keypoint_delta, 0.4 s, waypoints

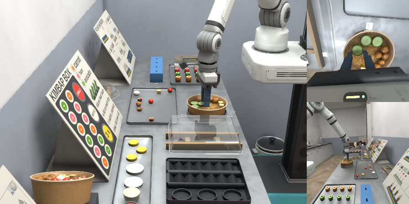R 188 589 1353, -1 100 0, -13 0 99, 30. Base. Camera 664, 0 40 92, 100 0 0

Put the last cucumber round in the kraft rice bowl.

R498521497498500504500500495
